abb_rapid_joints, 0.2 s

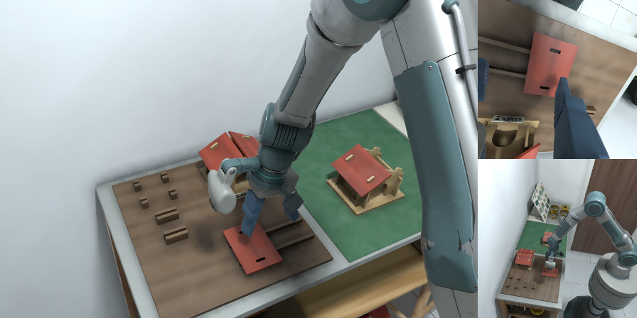R joints -12 40 118 27 26 -30, 477 149 82, -6 19 -98, -30 93 20, 90. Torso joints 309. Base. Camera -72 282 778, 73 -13 -67, -14 -99 5
MoveAbsJ [-12.3,39.9,117.6,27.1,26.1,-30.3], vmax, fine, tool0;
g_MoveTo 90.0;
Set_torso [309.1];
Set_base [0.0,0.0,0.0];

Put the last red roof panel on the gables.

MoveAbsJ [-14.3,41.6,118.3,35.3,25.0,-36.3], vmax, fine, tool0;
